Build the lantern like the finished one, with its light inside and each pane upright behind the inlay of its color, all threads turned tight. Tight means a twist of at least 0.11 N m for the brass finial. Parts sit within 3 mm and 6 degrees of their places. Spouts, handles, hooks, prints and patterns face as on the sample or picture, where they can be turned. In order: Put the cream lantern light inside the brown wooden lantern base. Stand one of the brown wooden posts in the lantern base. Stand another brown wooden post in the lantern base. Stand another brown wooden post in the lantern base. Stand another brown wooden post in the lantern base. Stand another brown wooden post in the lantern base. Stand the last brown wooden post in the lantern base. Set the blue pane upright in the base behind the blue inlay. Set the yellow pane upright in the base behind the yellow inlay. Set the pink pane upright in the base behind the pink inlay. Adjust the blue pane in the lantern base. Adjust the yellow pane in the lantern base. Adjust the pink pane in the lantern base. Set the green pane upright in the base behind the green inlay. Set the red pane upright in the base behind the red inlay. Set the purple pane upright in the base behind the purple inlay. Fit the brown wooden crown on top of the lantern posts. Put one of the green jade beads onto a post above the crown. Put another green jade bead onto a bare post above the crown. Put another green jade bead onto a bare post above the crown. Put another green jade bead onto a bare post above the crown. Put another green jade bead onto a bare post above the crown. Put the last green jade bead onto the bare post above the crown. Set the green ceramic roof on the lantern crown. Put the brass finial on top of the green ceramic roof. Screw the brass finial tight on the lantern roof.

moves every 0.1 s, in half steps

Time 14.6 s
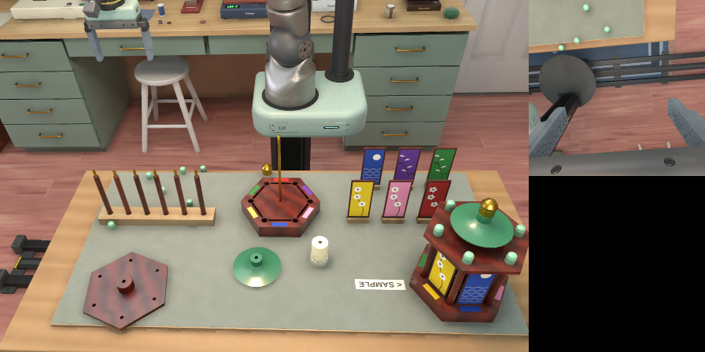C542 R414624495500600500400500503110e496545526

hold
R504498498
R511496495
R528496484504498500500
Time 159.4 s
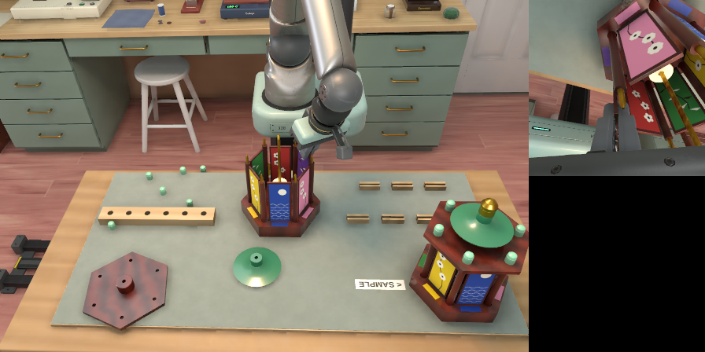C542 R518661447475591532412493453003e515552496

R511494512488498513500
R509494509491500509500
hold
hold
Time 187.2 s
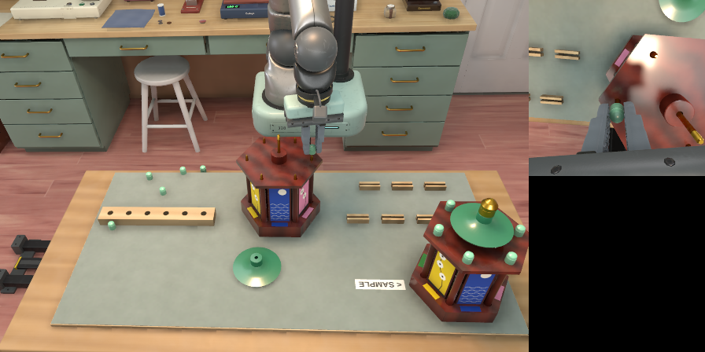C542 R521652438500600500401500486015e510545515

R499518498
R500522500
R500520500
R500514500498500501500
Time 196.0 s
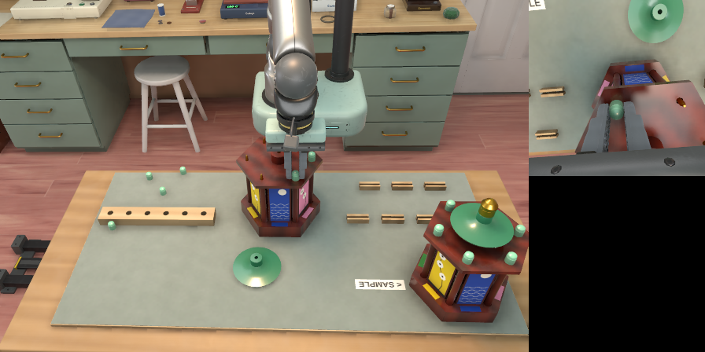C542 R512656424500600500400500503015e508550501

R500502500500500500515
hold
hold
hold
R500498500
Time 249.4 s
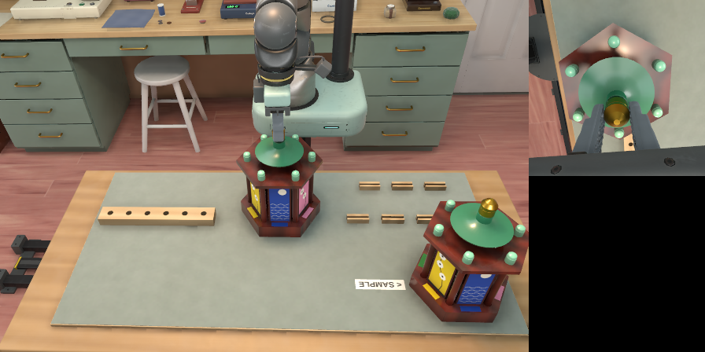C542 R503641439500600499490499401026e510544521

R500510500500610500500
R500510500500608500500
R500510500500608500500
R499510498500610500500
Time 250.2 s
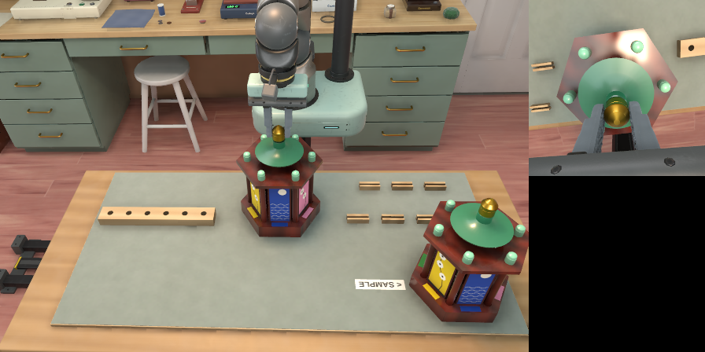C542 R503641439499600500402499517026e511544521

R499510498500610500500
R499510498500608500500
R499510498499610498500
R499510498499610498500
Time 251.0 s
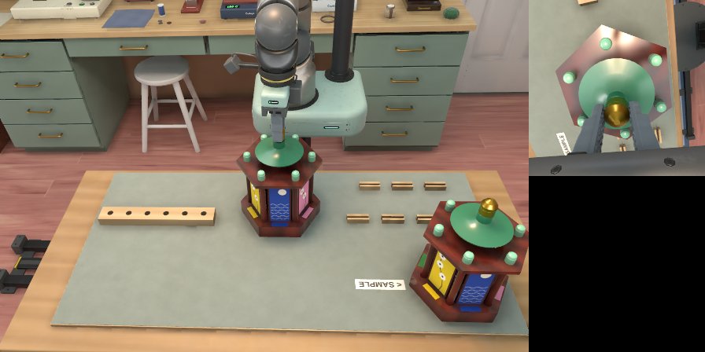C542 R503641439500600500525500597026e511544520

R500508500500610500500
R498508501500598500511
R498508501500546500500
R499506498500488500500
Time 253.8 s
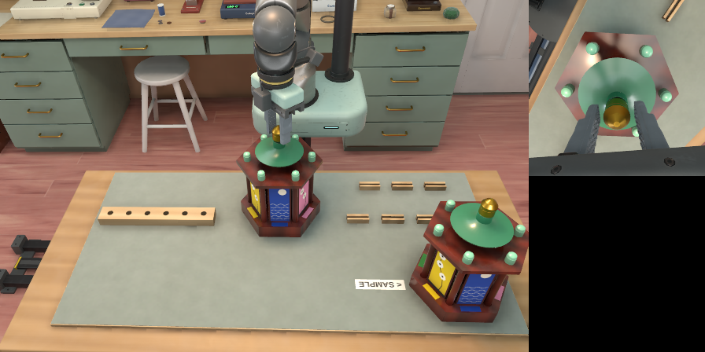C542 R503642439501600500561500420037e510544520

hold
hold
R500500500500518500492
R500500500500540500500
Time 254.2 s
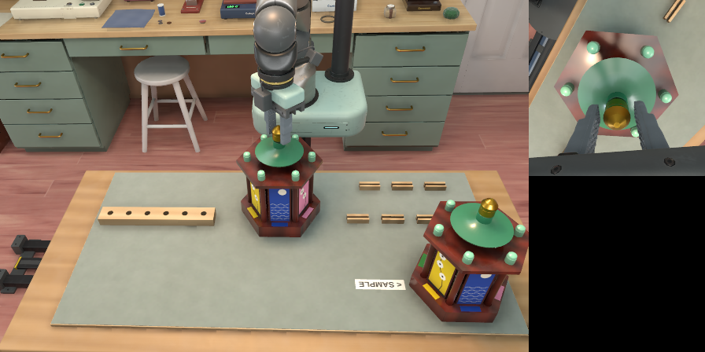C542 R503642439500600500558500418033e510544521

R500500500500568500492
R500500500500596500492
R500500500500608500500
R500500500500608500500
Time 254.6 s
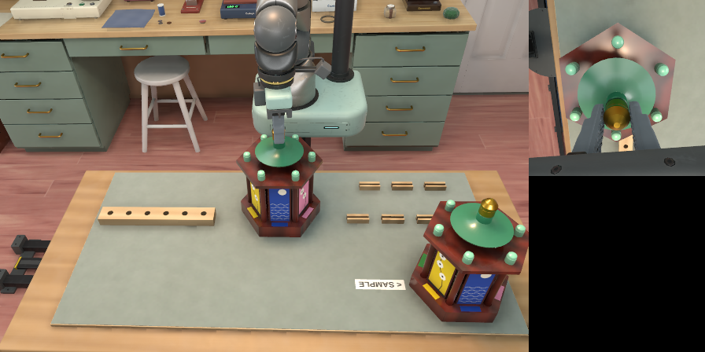C542 R503642439500600499496499400026e510544521

R500500500500610500492
R500500500500610500500
R500498500500610500500
R500498500500610500500
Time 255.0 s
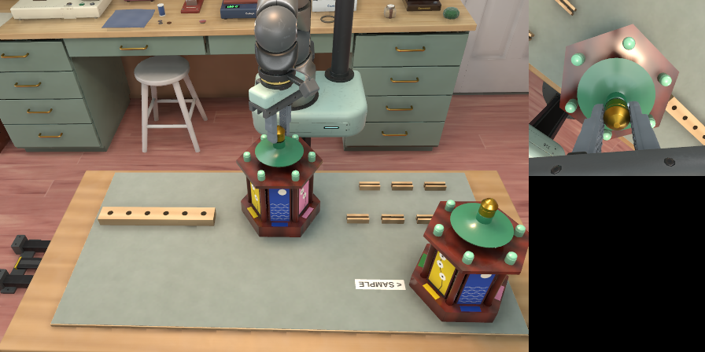C542 R503642439500600500423499436026e511544521

R499498498500610500500
R499498498500610500500
R499498498500610500500
R499498498500610500500
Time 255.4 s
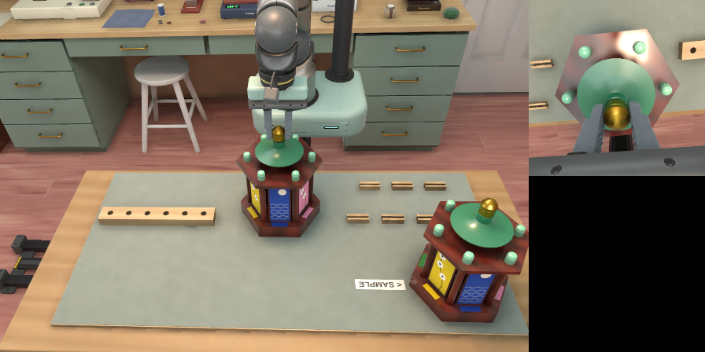C542 R503642439500600500401499514026e511544520

R499498498498610501500
R499498498498610501500
R499498498500608500500
R499498498500608500500
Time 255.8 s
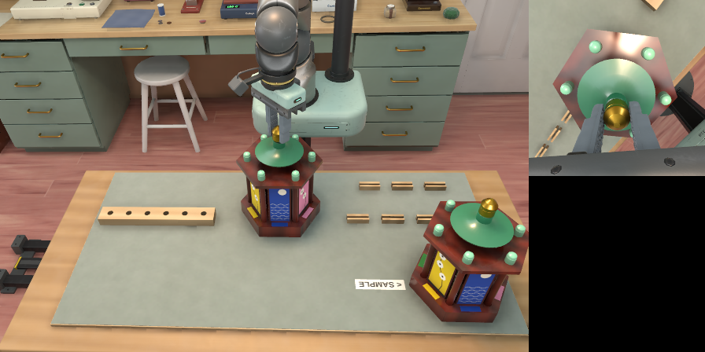C542 R503642439500600500444499583026e511544520

R500498500500610500500
R500498500500610500500
R500498500500610500500
R500498500500610500500
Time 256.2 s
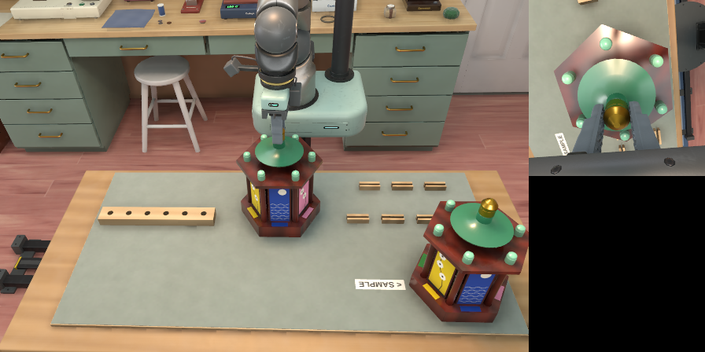C542 R503642439500600501524499597026e511544520

R500498500500610500500
R500498500500600500511
R500498500500546500500
R500500500500486500500
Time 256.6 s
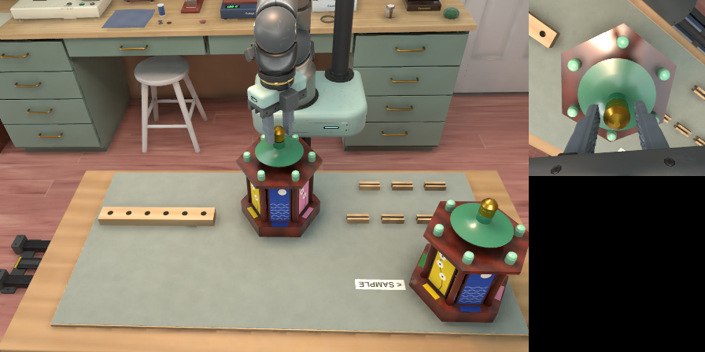C542 R504642439500600500577499564037e511544520

R498502501500436500500
R498502501500404500500
R500500500500392500500
R500500500500390500500
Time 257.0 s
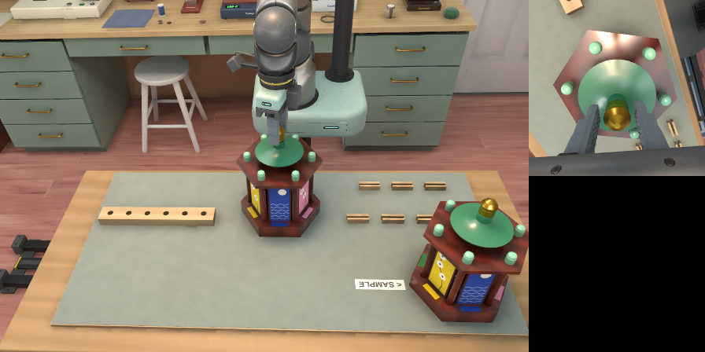C542 R503642439500600500524500597037e511544520

R500500500500390500500
R500500500500390500500
R500500500500390500500
R500500500500390500500
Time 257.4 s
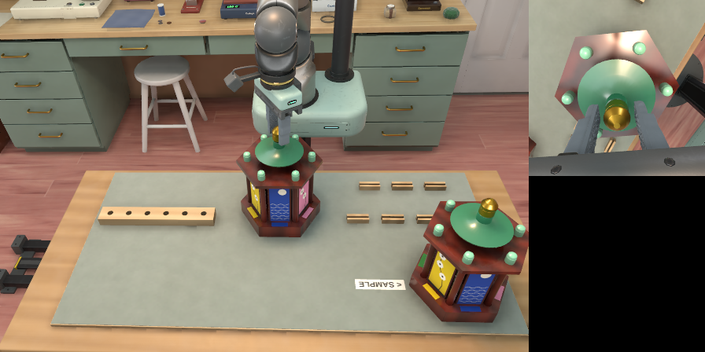C542 R503642439500600500444500583037e511544520

R500500500500390500500
R500500500500390500500
R500500500500390500500
R500500500500392500500
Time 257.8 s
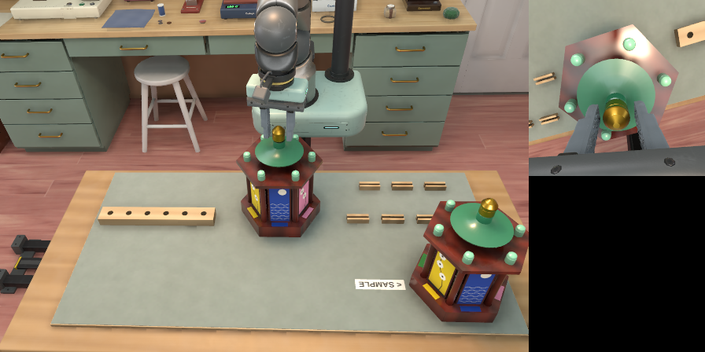C542 R503642439500600500401500513037e511544520

R500500500500392500500
R502500499500390500500
R502500499500390500500
R500500500500390500500
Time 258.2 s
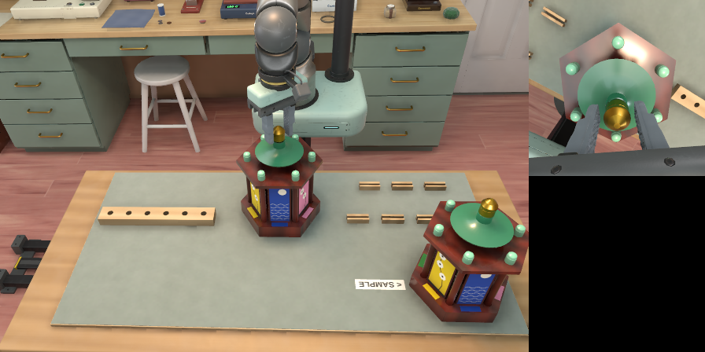C542 R504642439500600500424500436037e510544520

R498500501500392500500
R500500500500390500500
R500500500500390500500
R500500500500390500500
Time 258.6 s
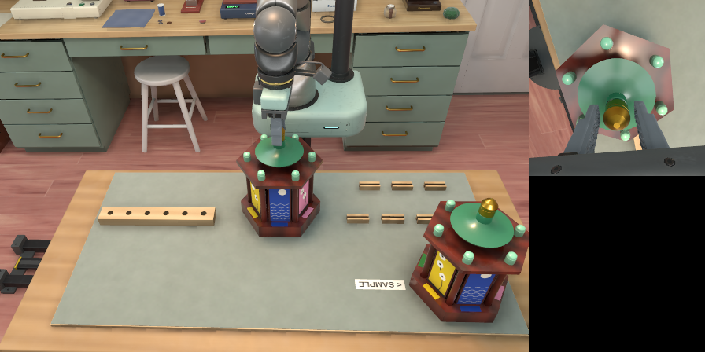C542 R503642439500600500497500400037e510544520

R500500500500390500500
R500500500500398500500
R500500500500438500500
R500500500500478500500
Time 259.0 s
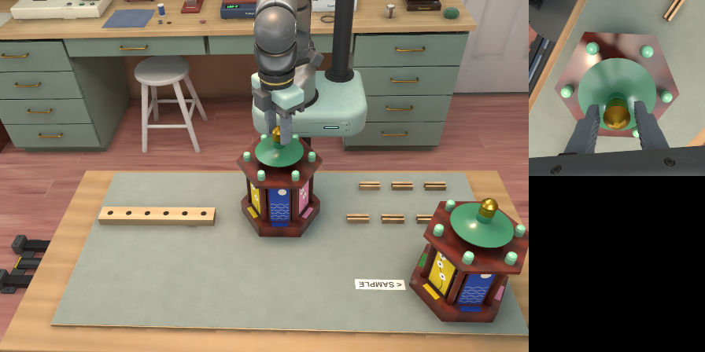C542 R503642439500600500561500421037e510544520

hold
hold
R500500500500518500492
R500500500500540500500
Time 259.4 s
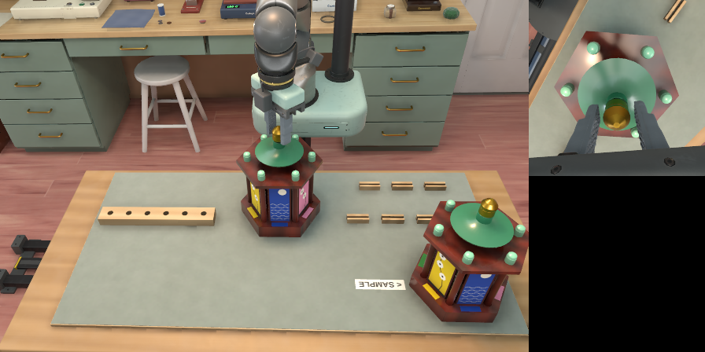C542 R503642439500600500558500419030e510544520

R500500500500570500492
R500500500500596500500
R500500500500606500492
R500500500500608500500
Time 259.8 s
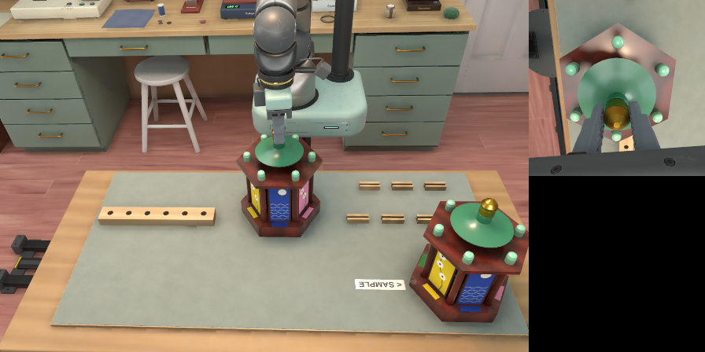C542 R503642439500600500496500400026e510544520

R500500500500610500500
R500500500500610500500
R500500500500610500500
R499498498500610500500
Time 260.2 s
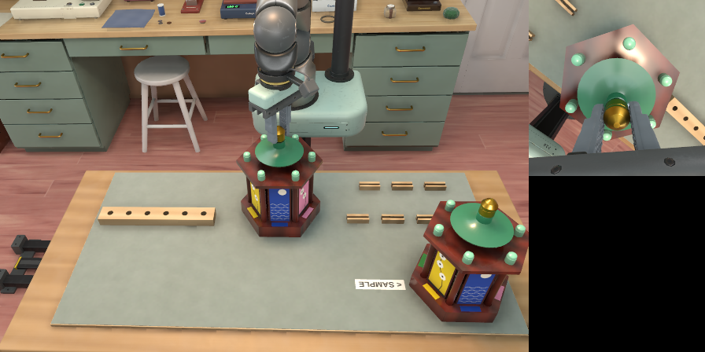C542 R503642439500600500423500436026e511544520

R499498498500610500500
R499498498500610500500
R499498498500610500500
R499498498500608500500
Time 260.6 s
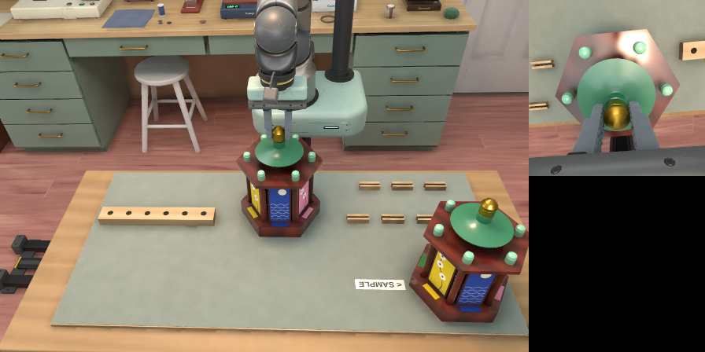C542 R503642439500600500401500514026e511544520

R499498498500610500500
R499498498500610500500
R500498500500610500500
R500498500500610500500
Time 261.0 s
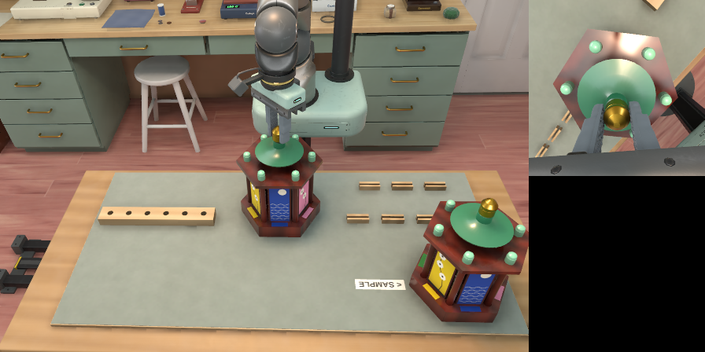C542 R503642439500600500444500583026e511544520

R500498500500610500500
R500498500500608500500
R500498500500608500500
R500498500500610500500
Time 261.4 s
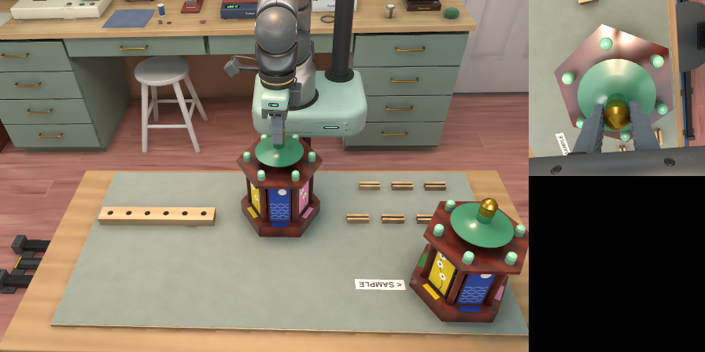C542 R503642439500600500524500597026e511544520

R500498500500610500500
R500498500500600500511
R500498500500546500500
R500500500500486500500
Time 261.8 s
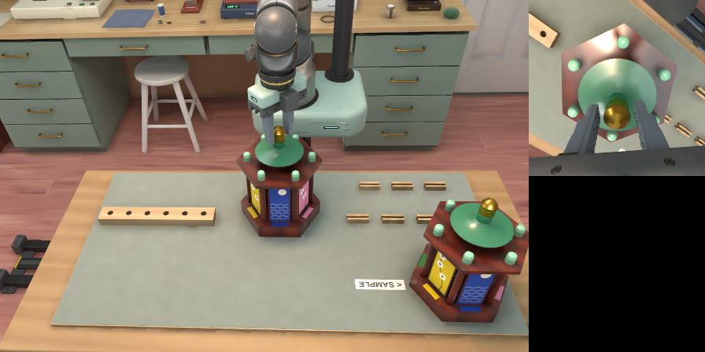C542 R503642439500600500577500564037e511544520

R498502501500436500500
R498502501500404500500
R500500500500392500500
R500500500500390500500
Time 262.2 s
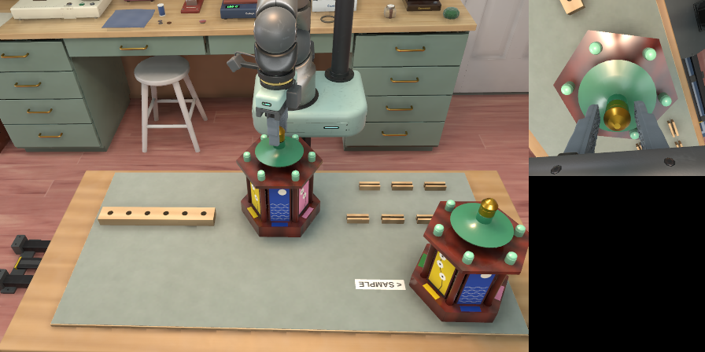C542 R503642439500600500524500597037e511544520

R500500500500390500500
R500500500500390500500
R500500500500390500500
R500500500501390502500
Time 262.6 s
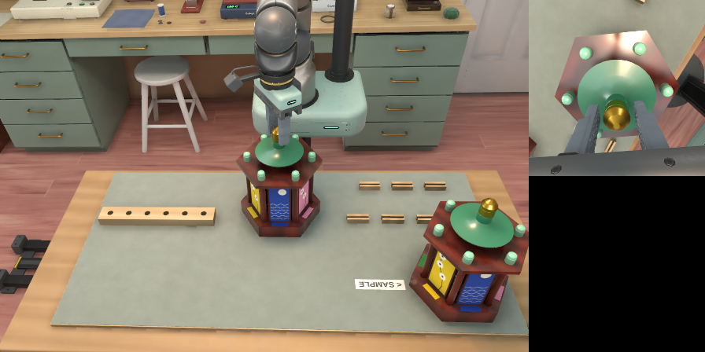C542 R503642439500600500444500583037e511544520

R500500500501390502500
R500500500500392500500
R500500500500392500500
R502500499500390500500
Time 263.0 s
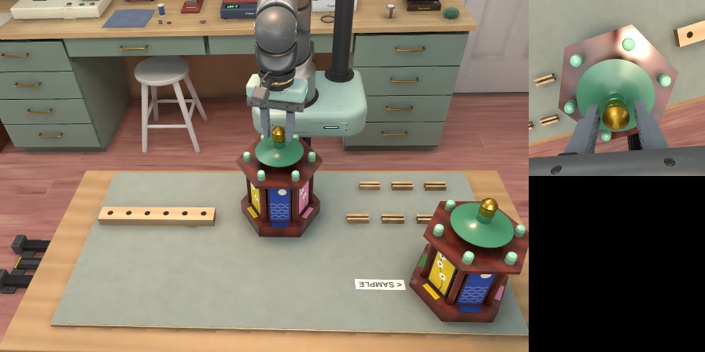C542 R503642439500600499401500514037e511544521

R500500500500390500500
R500500500500390500500
R500500500500390500500
R500500500500390500500
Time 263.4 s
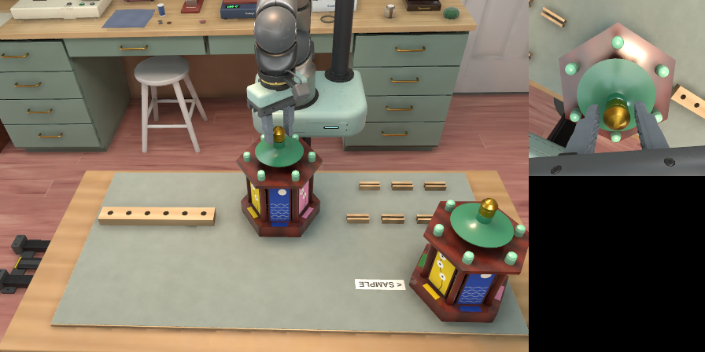C542 R503642439500600499423500436037e511544521

R500500500500390500500
R500500500500392500500
R500500500500390500500
R500500500500390500500
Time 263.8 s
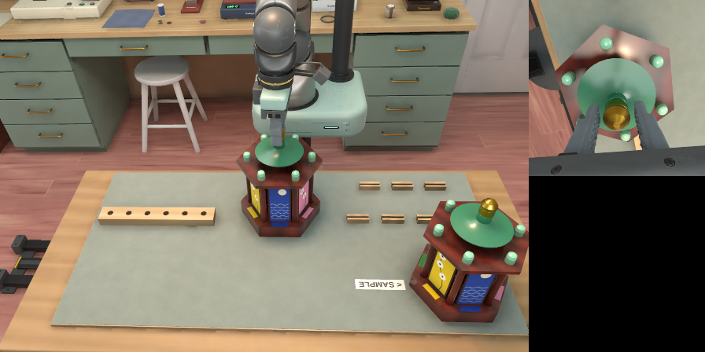C542 R503642439501600500497500400037e510544520

R500500500500390500500
R500500500498398501500
R500500500498438501500
R500500500500478500500
